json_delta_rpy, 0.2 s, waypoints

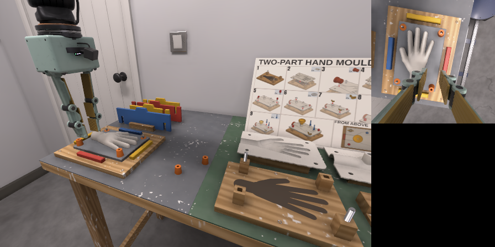R 688 294 99, 1 0 -100, -80 60 0, 34. Camera 164 131 308, 88 -24 -41, -27 -96 -2

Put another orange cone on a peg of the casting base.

{"arm": {"position": {"x": -36.8, "y": -53.0, "z": -3.0}, "rotation": {"roll": 0.0, "pitch": 0.5, "yaw": 5.5}}}
